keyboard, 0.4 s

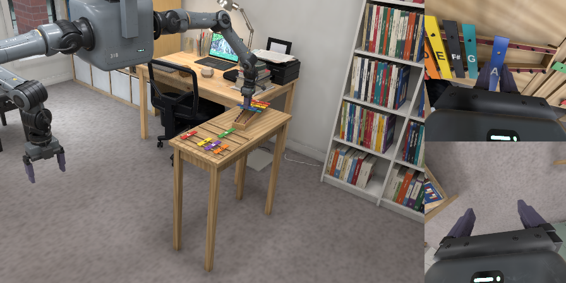R -518 753 1071, 0 100 0, 71 0 70, 94. L 262 917 2094, 0 100 -1, -49 -1 -87, 24. Base. Camera 1808, 3 49 87, 100 -6 0

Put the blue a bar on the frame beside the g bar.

L> d14 f16 w16 q5 x10
